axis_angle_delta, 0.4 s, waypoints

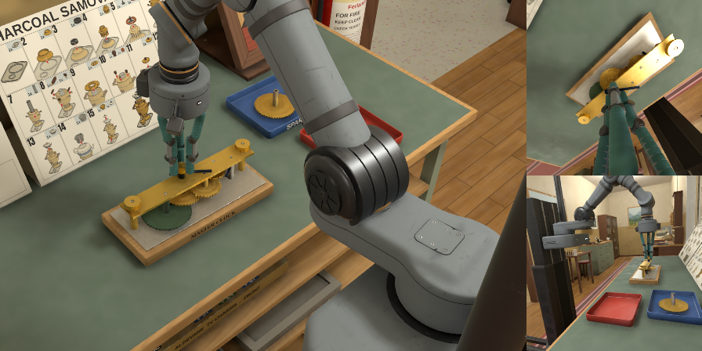R 610 -17 111, 0 0 -100, -3 -100 0, 17. Base. Camera -181 618 1017, 50 -54 -67, -70 -71 5

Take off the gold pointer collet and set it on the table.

position: 0.0 0.0 1.3; rotation: -0.89 -0.22 0.39 0.1; gripper: 0.7
base: 0.0 0.0 0.0
